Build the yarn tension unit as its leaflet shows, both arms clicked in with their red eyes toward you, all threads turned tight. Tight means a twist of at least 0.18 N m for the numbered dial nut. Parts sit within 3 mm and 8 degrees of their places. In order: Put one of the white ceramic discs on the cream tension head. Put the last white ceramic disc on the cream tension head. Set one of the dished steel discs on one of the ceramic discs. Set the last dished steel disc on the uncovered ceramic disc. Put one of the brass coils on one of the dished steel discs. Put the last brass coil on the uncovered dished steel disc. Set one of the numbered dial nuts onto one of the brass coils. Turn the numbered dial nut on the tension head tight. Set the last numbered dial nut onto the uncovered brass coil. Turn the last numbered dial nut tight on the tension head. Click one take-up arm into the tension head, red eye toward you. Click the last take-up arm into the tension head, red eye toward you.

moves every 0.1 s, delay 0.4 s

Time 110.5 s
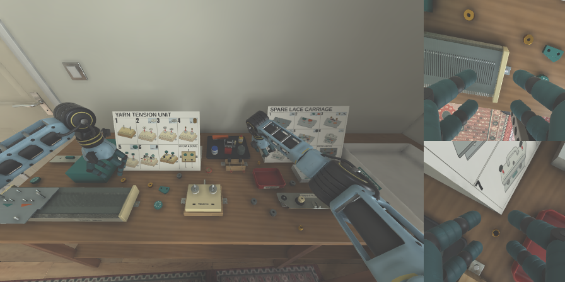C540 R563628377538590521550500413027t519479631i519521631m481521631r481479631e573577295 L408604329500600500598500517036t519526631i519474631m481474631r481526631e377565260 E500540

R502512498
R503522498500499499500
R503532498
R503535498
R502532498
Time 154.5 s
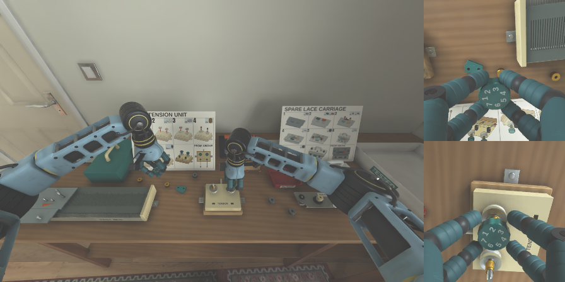C540 R517626330500600500529500404025t519480631i519521631m481521631r481479631e583578291 L447604329500600500401500512009t519513631i519487631m481487631r481515631e391568279 E500540

R501501499500431500500
R500501499500431500500
R500501499500431500500
R500500499500431500500
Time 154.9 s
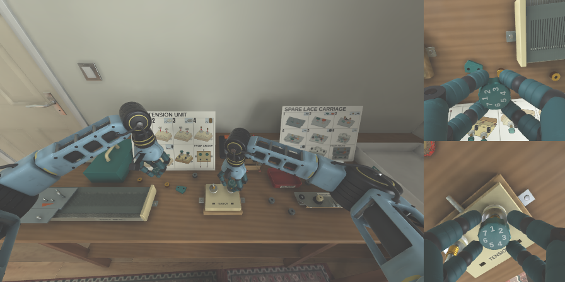C540 R517626330500600499590499456025t519480631i519521631m481521631r481479631e584575292 L447604329500600500401500512009t519513631i519487631m481487631r481515631e392568279 E500540

R501501499500431500500
R501500500500431500500
R501500499500432500500
R501500499499432500500
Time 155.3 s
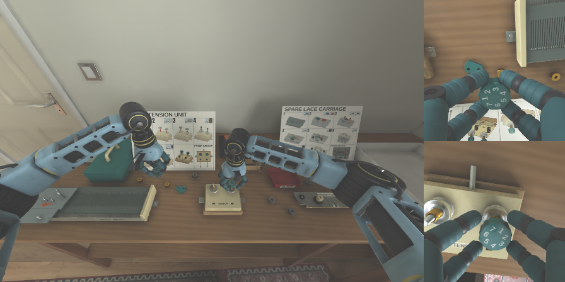C540 R517626329501600500589499546025t519480631i519521631m481521631r481479631e584573292 L447604329500600500401500512009t519513631i519487631m481487631r481515631e392568279 E500540

R500500499500431500500
R500501499500431500500
R501501499500431500500
R501501499499431500500
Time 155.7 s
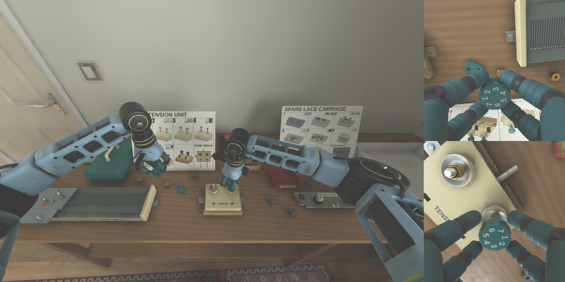C540 R517626329501600500537500593025t519480631i519521631m481521631r481479631e584571292 L447604329500600500401500512009t519513631i519487631m481487631r481515631e392568279 E500540

R501500499500435500500
R500501499500454500500
hold
hold
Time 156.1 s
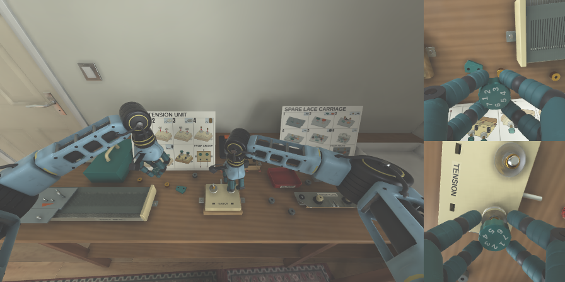C540 R517626330500600500448500585025t519480631i519521631m481521631r481479631e585569293 L447604329500600500401501512009t519513631i519487630m481487631r481515631e392568279 E500540

hold
R501500499500500500500
hold
Rt500505500i500495500m500495500r500506500
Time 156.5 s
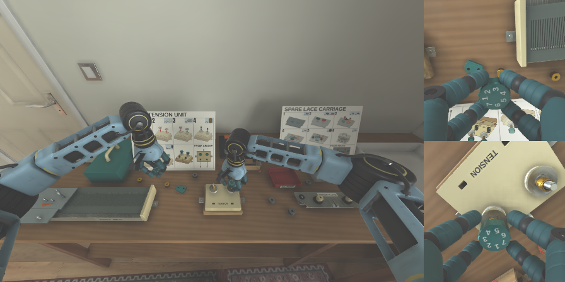C540 R517626330500600501425500566025t519480631i519521631m481521631r481479631e585568293 L447604329500600500401500512009t519513631i519487631m481487631r481515631e392568279 E500540

R500501499500501500500
R500501499500502500500t500505500i500495500m500495500r500506500
R500501499500503500500t500505500i500495500m500495500r500506500
R500501499500503500500t500505500i500495500m500497500r500501500
R500501499500504500500t500505500i500495500m500500499
R500501499500507500500t500506500i500501500
R501501499500522500500t500502499i500498499m500496499r500504499
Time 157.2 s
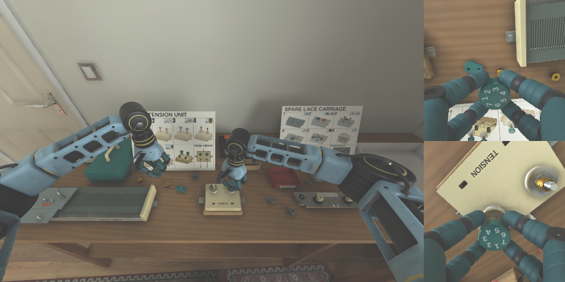C540 R517626330500600500426500567015t519485631i519516631m481516631r481484632e585568293 L447604329500600500401500512009t519513631i519487631m481487631r481515631e392568279 E500540

R501500499500539500500t500504498i500492497m500490498r500510497
R500501500500555500500i500492497m500491498r500508497
R500501500500564500500t499505498i500492497m500492497r500508497
R500500499500567500500i500492497m500492497r500508497
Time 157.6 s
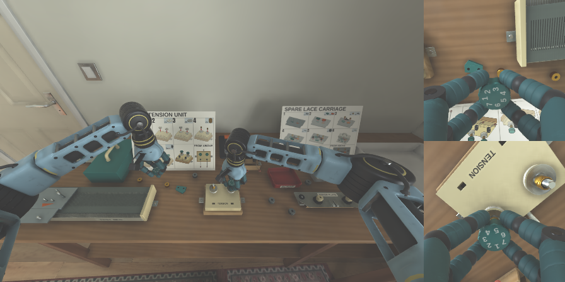C540 R517626330500600500430500572009t519489632i519514631m481516631r481485632e585569293 L447604329500600500401500512009t519513631i519487630m481487631r481515631e391568279 E500540

R501500499501568500500t499506498i500492497m500492497r500509497
R501500499501568500500
R501500499501569500500
R501500499500569501500
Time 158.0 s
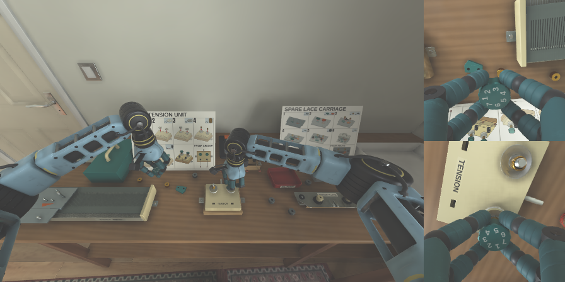C540 R517626330500600500487500599007t519489631i519512631m481514631r481487631e584570293 L447604329500600500401500512009t519513631i519487631m481487631r481515631e391568279 E500540

R501500499500569501500
R501500499500569500500
R501500498500568500500
R500500498501568499500
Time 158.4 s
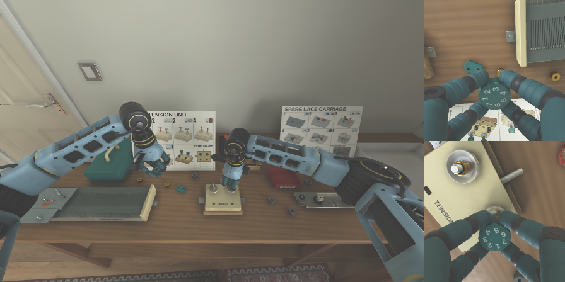C540 R517626330501600500563500577007t519489631i519512631m481514631r481487631e584572292 L447604329501600500401501512009t519513631i519487630m481487631r481515631e392568279 E500540

R500500498501568500500
R500500498500569500500
R500500498500569500500
R500500498500569500500
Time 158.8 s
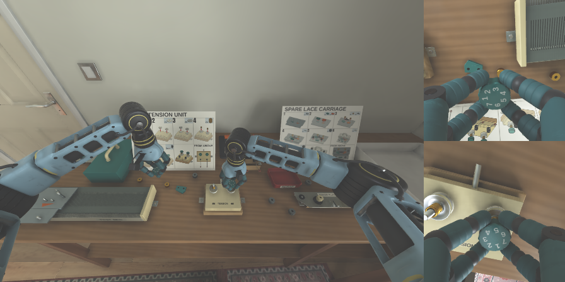C540 R518626330500600499600500506007t519489631i519512631m481514631r481487631e584574292 L447604329501600500401501512009t519513631i519487630m481487631r481515631e392568279 E500540

R500500498500568500500
R500500498500568500500
R500500498500568500500
R500500498500569500500
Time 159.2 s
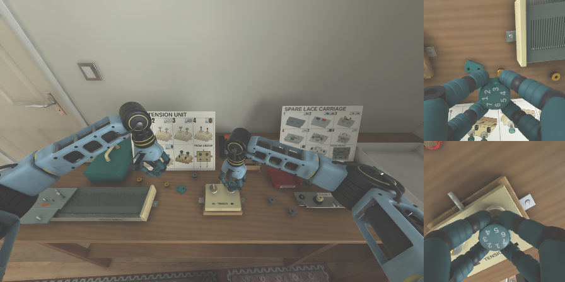C540 R517626330500600500565500424007t519489631i519512631m481514631r481487631e584576291 L447604329500600500401500512009t519513631i519487631m481487631r481515631e391568279 E500540

R500500498500569500500
R500500498500568500500
R500500499500568500500
R500500499500568500500
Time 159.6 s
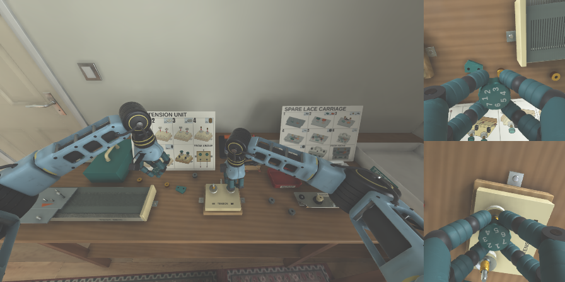C540 R518626330500600500500500400007t519489631i519512631m481514631r481487631e583579290 L447604329500600500401500512009t519513631i519487630m481487631r481515631e391568279 E500540

R500500499500569500500
R500500499500569500500
R500500499500565500500
R500500499500546500500
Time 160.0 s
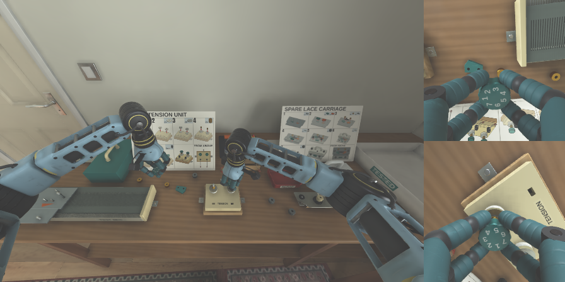C540 R517626330500600500420500440007t519489631i519512631m481514631r481487631e583582290 L447604329500600500401500512009t519513631i519487631m481487631r481515631e391568279 E500540

hold
hold
hold
hold
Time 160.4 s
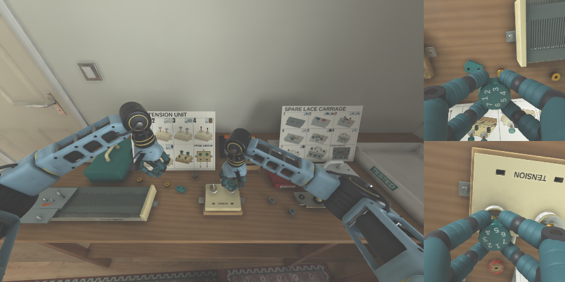C540 R518626330500600500400500505007t519489631i519512631m481514631r481487631e581585289 L447604329500600500401500512009t519513631i519487631m481487631r481515631e391568279 E500540

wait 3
R500499499
hold
hold
R500499499500499500500t500503499i500496499m500496499r500504499
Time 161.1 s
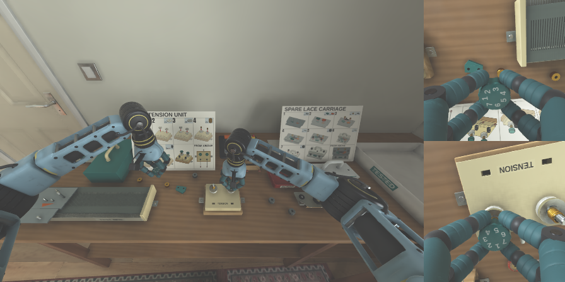C540 R517626330500600500401500517007t519489631i519512631m481514631r481487631e581585289 L447604329500600500401500512009t519513631i519487630m481487631r481515631e391568279 E500540

R500499499500495500500t500501500i500501500m500501500r500501500
R500499499500477500500t500498500i500502500m500502500r500498500
R500500499500457500500t500496500i500504500m500504500r500496500
R500500499500441500500t499490499i500508499m500509499r500492499
R500500499500434500500t499489499i500508500m500509500r500493499
R500500499500432500500i500504500m500504500r500497499
R500500499500431500500t500499500m500499500
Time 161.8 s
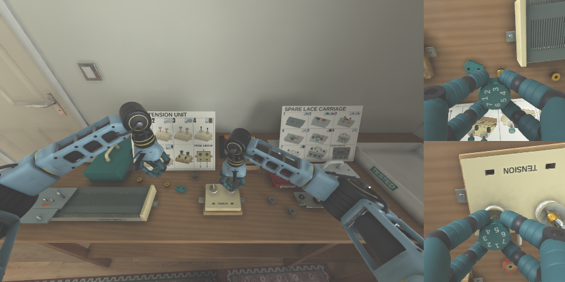C540 R517626330500600500401500485013t519486632i519516631m481517631r481483632e581584289 L447604329500600500401500512009t519513631i519487631m481487631r481515631e391568279 E500540

R501501499500431500500r500501500
R501501499500431500500
R501501499500432500500t500501500
R500500499500432500500
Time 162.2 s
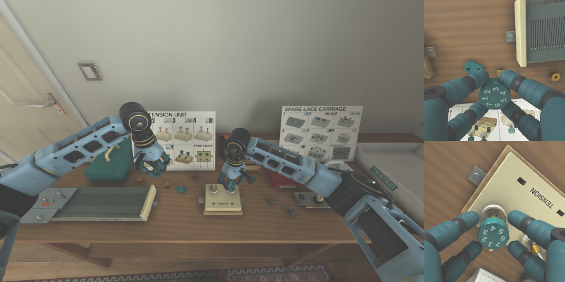C540 R517626330500600500435500424028t518477631i519521631m481522631r481479631e583581290 L447604329500600500401500512009t519513631i519487630m481487631r481515631e391568279 E500540

R500500499500432500500
R500500499500431500500
R501501499500431500500
R501501499500431500500
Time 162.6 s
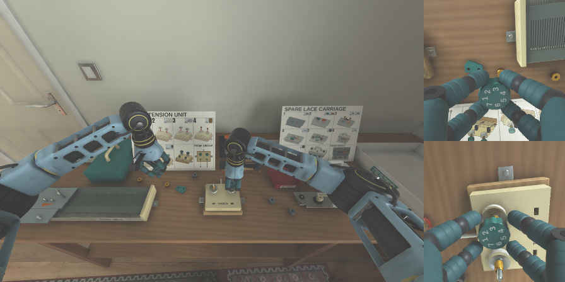C540 R517626330500600500511500401026t518479631i519521631m481521631r481479631e583578291 L447604329500600500401500512009t519513631i519487630m481487631r481515631e392568279 E500540

R501501499500432500500
R500500499500432500500
R500500499500432500500
R500500499500432500500
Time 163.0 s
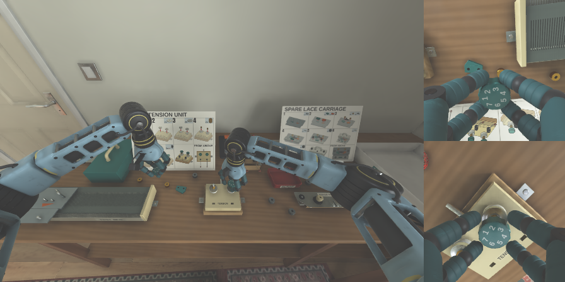C540 R517626330500600500580500440026t518479631i519521631m481521631r481479631e584575292 L447604329500600500401500512009t519513631i519487631m481487631r481515631e392568279 E500540

R501501499500431500500
R501500499500431500500
R501501499500431500500
R501501499500432500500
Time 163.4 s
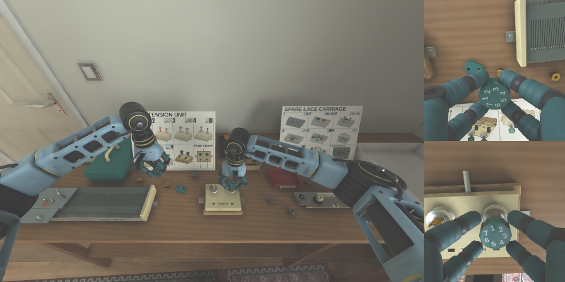C540 R517626330501600500598500518026t518479631i519521631m481521631r481479631e584573292 L447604329500600500401500512009t519513631i519487630m481487631r481515631e392568279 E500540

R500500499500432500500
R500500499500432500500
R500500499499431500500
R501500499499431500500
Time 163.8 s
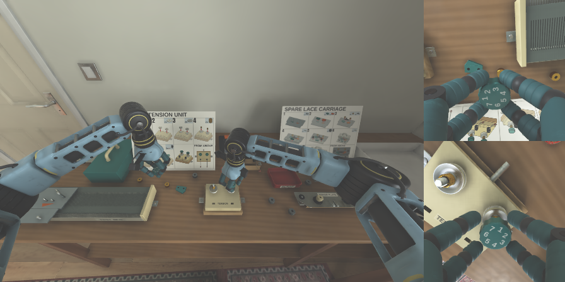C540 R517626330500600500554500584026t518479631i519521631m481521631r481479631e584571292 L447604329500600500401500512009t519513631i519487631m481487631r481515631e392568279 E500540

R501501499500432500500
R501501499500436500500
R500501499500454500500
hold
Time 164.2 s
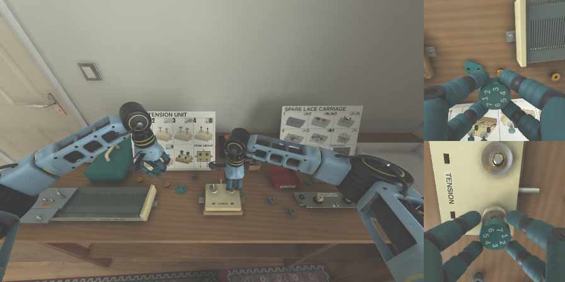C540 R517626330500600500475500597026t518479631i519521631m481521631r481479631e584569293 L447604329500600500401500512009t519513631i519487631m481487631r481515631e392568279 E500540

hold
hold
R501501499500500500500
hold
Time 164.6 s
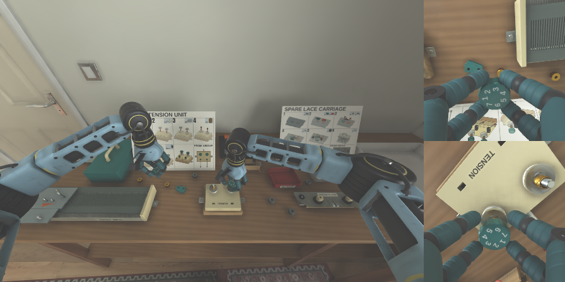C540 R517626330500600500424500565026t518479631i519521631m481521631r481479631e585568293 L447604329500600500401500512009t519513631i519487630m481487631r481515631e392568279 E500540

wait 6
R501501499500501500500t500505500i500495500m500496500r500505500
R501501499500502500500
R501501499500503500500t500505500i500495500m500496500r500505500
R500501499500503500500t500505500i500495500m500496500r500505500
R500501499500504500500t500505500i500495500m500496500r500505500
R500501499500507500500t500505500i500495500m500495500r500501500
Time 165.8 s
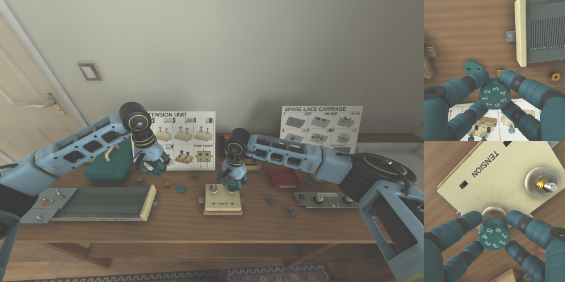C540 R517626330500600500425500566019t518483631i519518631m481518631r481482631e585568293 L447604329500600500401501512009t519513631i519487630m481487631r481515631e392568279 E500540

R501501499500522500500t500501499i500497499m500497499r500504499
R501501499501539500500t500504498i500493497m500492497r500509497
R501501499501555500500t500503498i500495497m500495497r500507497
R500501499501564500500i500495498m500494498
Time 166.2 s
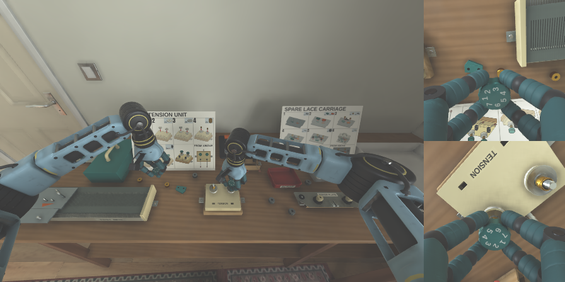C540 R517626330500600500430500571010t518487632i519514632m481515631r481485632e585568293 L447604329500600500401500512009t519513631i519487631m481487631r481515631e391568279 E500540

R500501499500568500500t500504499i500494498m500494498
R500500499500568501500t500504498i500493497m500492497r500507497
R501500499500568501500
R501500499501569500500
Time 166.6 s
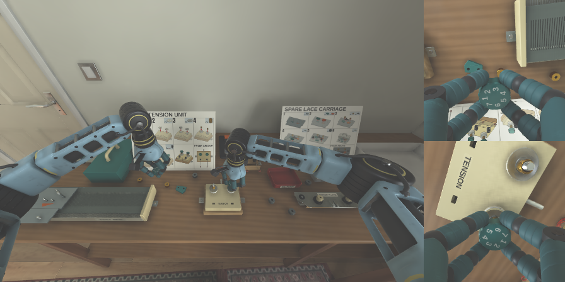C540 R517626329500600500476500597010t519487631i519513631m481515631r481487631e585569293 L447604329500600500401501512009t519513631i519487631m481487631r481515631e392568279 E500540

R501500499500569500500t500504499
R501500499500569500500
R501500499501569500500
R501501498501569500500
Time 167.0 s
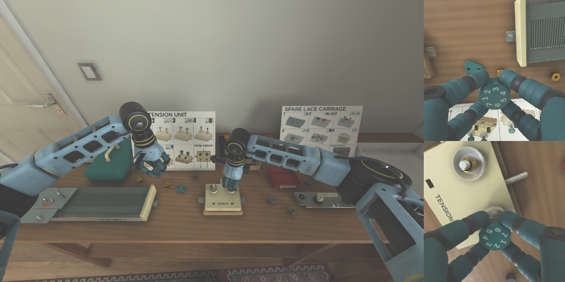C540 R517626329500600500563500578009t519488630i519513630m481514630r481487631e585571292 L447604329500600500401501512009t519513631i519487631m481487631r481515631e392568279 E500540

R501501498500568500500
R501501498500568500500
R500501498500568500500
R500501498500569500500
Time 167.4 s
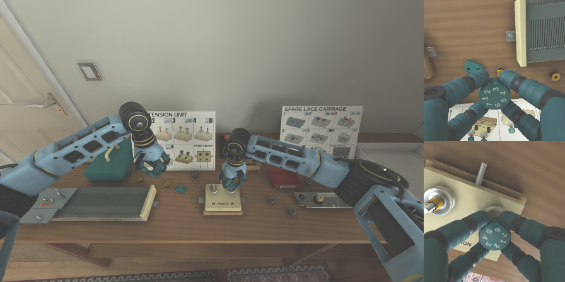C540 R517626330500600500599500517009t519488631i519513630m481514630r481487631e584573292 L447604329500600500401501512009t519513631i519487630m481487631r481515631e392568279 E500540

R500501498500569500500
R500501498500569500500
R500501498500569500500
R500501498500568500500
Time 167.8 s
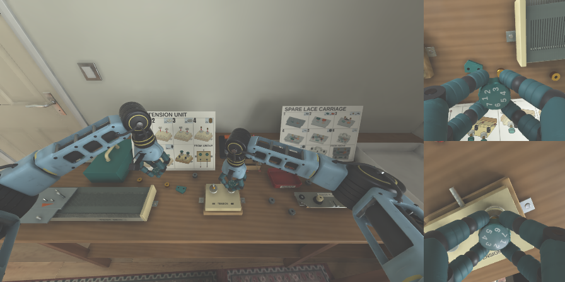C540 R517626330500600500580500440009t519488631i519513630m481514630r481487631e584575291 L447604329500600500401501512009t519513631i519487630m481487631r481515631e391568279 E500540

R500501498500568500500
R500501498500568500500
R500501498500569500500
R500501499500569500500
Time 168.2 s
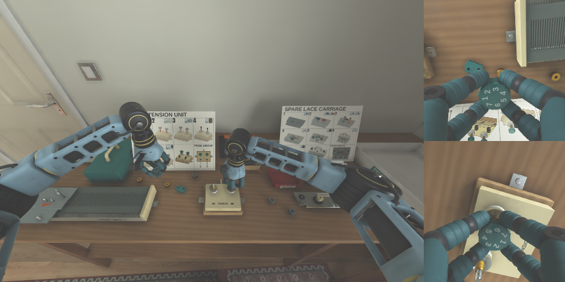C540 R518626330500600500510500400009t519487631i519513630m481514630r481487631e584578291 L447604329500600500401500512009t519513631i519487631m481487631r481515631e391568279 E500540

R500501499500569500500
R500501499500569500500
R500501499500569500500
R500501499500565500500
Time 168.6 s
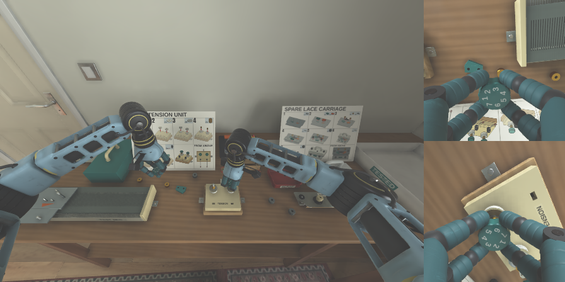C540 R517626330500600500434500425009t519488631i519512630m481514630r481487631e583581290 L447604329500600500401500512009t519513631i519487631m481487631r481515631e391568279 E500540

R500501499500545501500
R500501499500524501500
Ri501495499m501494498
hold
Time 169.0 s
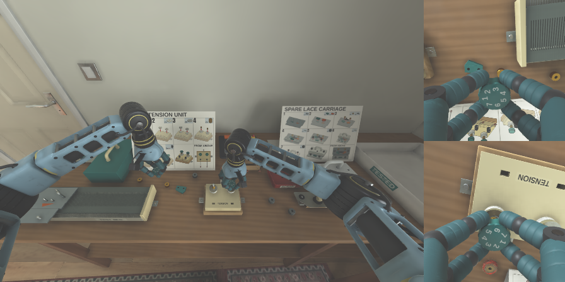C540 R517626330500600500400500497009t519488631i519512630m481514630r481487631e582584289 L447604329500600500401500512009t519513631i519487631m481487631r481515631e391568279 E500540

Ri501496499m501495498r501506498
Rt500503499i500497499m500496499r500504499
R500501499500498499500t500501500i500499500m500499500r500502500
R500501499500494499500t500499500i500501500m500501500r500499500
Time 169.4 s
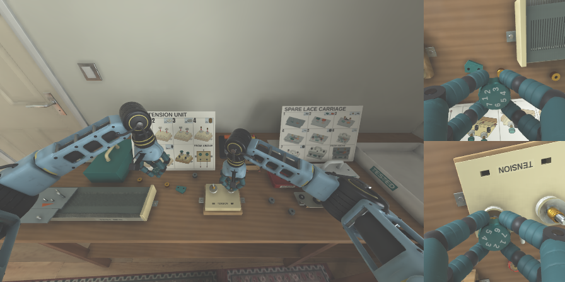C540 R517626330500600500402500518009t519488631i519513631m481514630r481487631e581585289 L447604329500600500401500512009t519513631i519487630m481487631r481515631e391568279 E500540

R500501499500476499500t500497500i500503500m500503500r500497500
R500501499500456500500t500495500i500505500m500505500r500495500
R500501499500441500500t500493500i500507500m500507500r500494500
R500501499500434501500i500505500m500504500
R501500499500432500500r500498500
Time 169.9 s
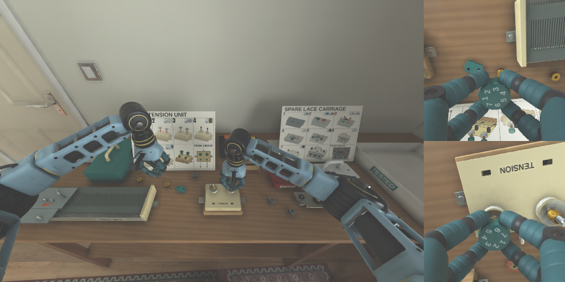C540 R517626330501600500400501502014t519485631i519515631m481516631r481484631e581584289 L447604329500600500401500512009t519513631i519487630m481487631r481515631e392568279 E500540

R501500499500431500500
R501500499500432500500
R500501499500432500500
R500501499500432500500
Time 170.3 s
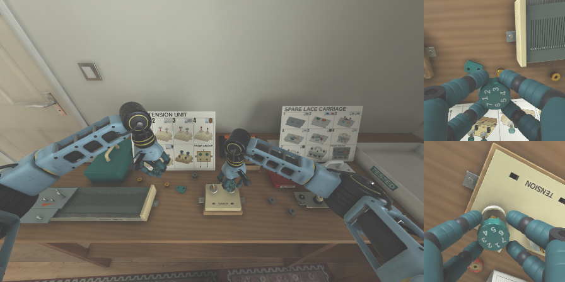C540 R517627330500600500427500431025t519479631i519520631m481521631r481479631e582581290 L447604329500600500401501512009t519513631i519487631m481487631r481515631e392568279 E500540

R500501499500431500500
R501500499500431500500
R501500499500431500500
R501500499500431500500
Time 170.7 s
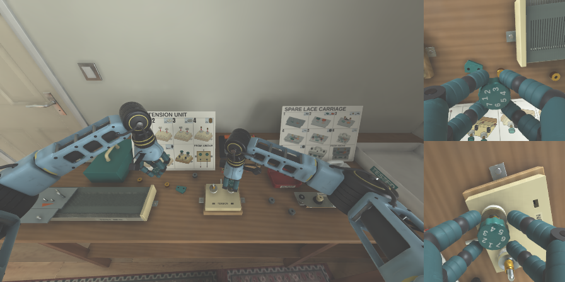C540 R517627330500600500500500400025t519479631i519521631m481521631r481479631e583578291 L447604329500600500401500512009t519513631i519487630m481487631r481515631e392568279 E500540

R500500499500431500500
R500501499500432500500
R501501499500432500500
R501500499500432501500
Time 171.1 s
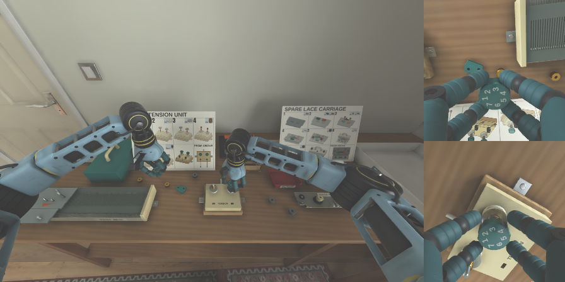C540 R517627330500600500567500425025t519479631i519521631m481521631r481479631e584575291 L447604329500600500401500512009t519513631i519487630m481487631r481515631e392568279 E500540

R501500499500431500500
R500500499500431500500
R500501499500431500500
R500501499499432500500
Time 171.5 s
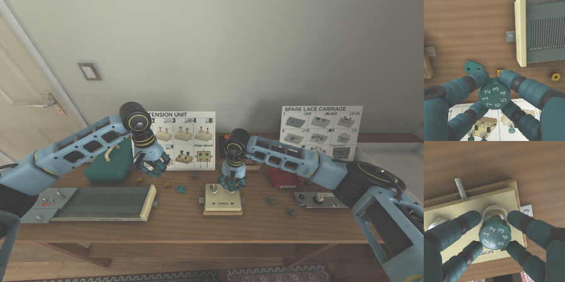C540 R517627329500600500600500498025t519479631i519521631m481521631r481479631e584573292 L447604329500600500401501512009t519513631i519487630m481487631r481515631e392568279 E500540

R501501500500432500500
R501500500500431500500
R501501499500431500500
R500500499500431500500
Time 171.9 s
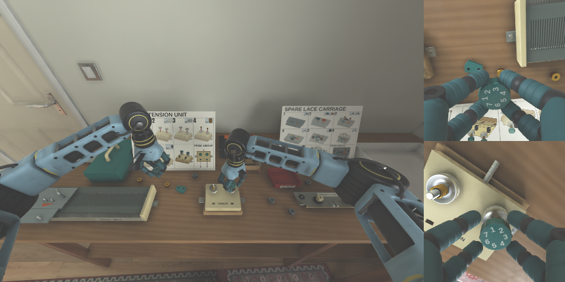C540 R517627329500600500570500572025t519479631i519521631m481521631r481479631e584571292 L447604329500600500401500512009t519513631i519487631m481487631r481515631e392568279 E500540

R500501499500432500500
R500500499500432500500
R501501499500435500500
R501500499500454500500
